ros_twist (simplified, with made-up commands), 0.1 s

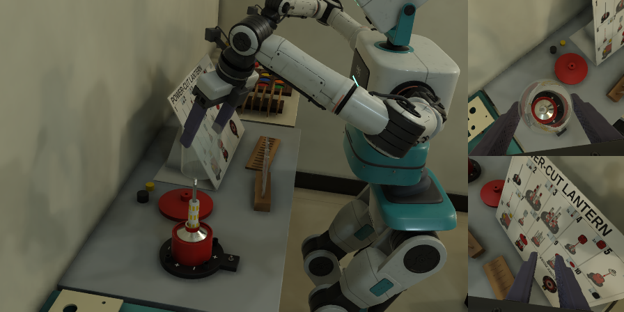R 470 -221 241, 43 32 -85, 60 -80 0, 30. L 532 347 322, 31 -27 -91, -64 -77 1, 84. Base. Camera 475 1348 819, -1 -88 -48, -100 -3 7

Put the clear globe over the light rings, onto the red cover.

right_twist: {linear: {x: 0.000, y: 0.000, z: 0.000}, angular: {x: 0.00, y: 0.00, z: 0.00}}
right_gripper: {position: 0.030}
left_twist: {linear: {x: 0.015, y: 0.017, z: 0.007}, angular: {x: 0.00, y: 0.00, z: 0.00}}
left_gripper: {position: 0.079}
cmd_vel: {linear: {x: 0.000, y: 0.000}, angular: {z: 0.00}}
